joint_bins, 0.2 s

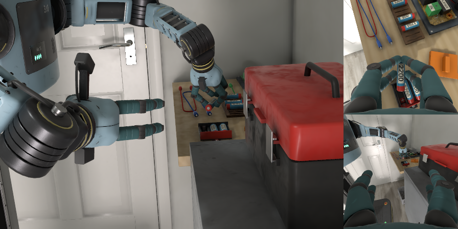R joints 9 120 -48 110 18 78 141, 343 -314 236, 18 97 -19, 98 -19 -5, 112, tips 19 -66 131, 19 66 131, -19 66 131, -19 -66 131. L joints 85 45 -99 105 -121 104 45, 486 284 87, 15 55 -82, 96 -26 0, 0, tips 19 7 130, 19 -6 131, -19 -15 131, -19 16 131. Torso joints 718. Base. Camera 498 -986 444, -10 95 -30, 99 8 -6

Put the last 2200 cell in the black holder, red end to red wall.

128 127 128 128 128 128 128 255 128 128 128 128 128 128 128 128 128 128 128 128 129 104 120 110 148 134 166 1 128 128 128 128 128 128 128 128 128 128 128 128 129 128 128 128
